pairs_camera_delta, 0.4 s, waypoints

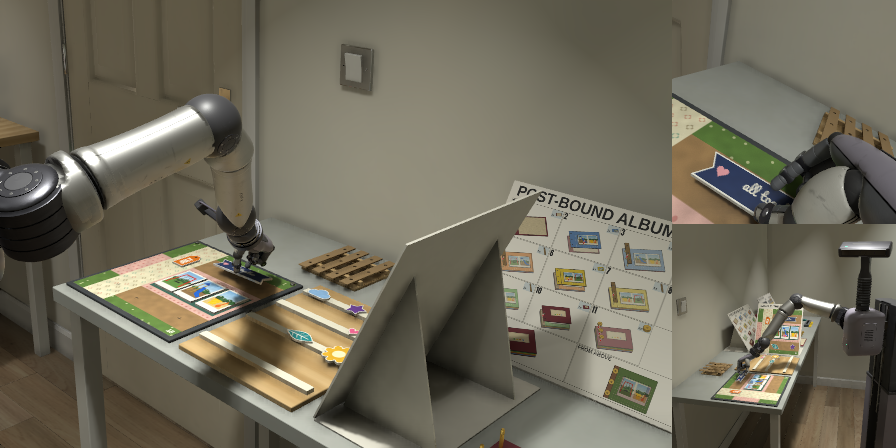R -179 81 1667, -36 72 59, 69 -23 69, 8, tips 13 23 105, 13 51 105, 6 37 57, -8 35 50. Base. Camera 1509, 3 -94 -35

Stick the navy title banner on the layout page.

position x=-13 y=+17 z=+22 rotation rx=+0.1 ry=+0.5 rz=-0.2 grip=-8 thumb thumb_x=+0 thumb_y=+5 thumb_z=-1 index index_x=+1 index_y=-6 index_z=-2 middle middle_x=+0 middle_y=+0 middle_z=+0 ring ring_x=+0 ring_y=+0 ring_z=+1 | base forward=+0 left=+0 turn_left=+0.0
